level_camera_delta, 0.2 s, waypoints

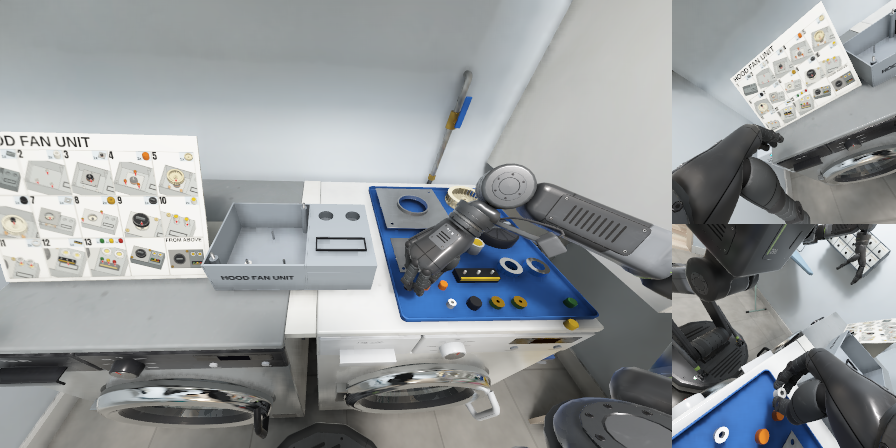R 188 381 248, -1 100 0, -90 -1 -43, 7, tips 15 36 124, 24 57 125, 7 59 125, -10 42 57, -22 41 52. L -489 240 25, 0 100 0, 25 0 -97, 96, tips 15 12 123, 21 -106 124, 4 -106 125, -13 -107 122, -28 -104 102. Base. Head -20 35. Camera 445, 3 67 74, 100 -5 0

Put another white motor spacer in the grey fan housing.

R455466514500498500493t501509497i499496499m500497499r500500500l501499501 L500500500500500500500 B500500500
